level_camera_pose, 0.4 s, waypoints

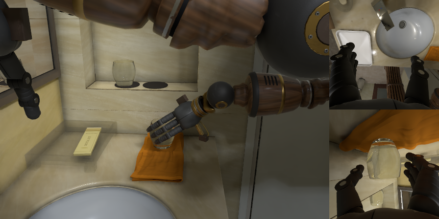R 1 375 874, -66 62 44, -55 0 -84, 98, tips 0 -59 145, 23 57 147, 0 57 147, -23 58 147. L -189 132 304, 0 100 0, 9 0 100, 126, tips 0 76 145, 23 -74 147, 0 -74 147, -23 -74 147. Camera 445, 0 33 94, 100 0 0
R500594468434562544445500416098t500500500i500500500m500500500r500500500 L453533326500600500509500600126t500500500i500500500m500500500r500500500

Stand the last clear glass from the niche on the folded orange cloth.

R501591468434562544445500416103t500497500i500503500m500503500r500502500
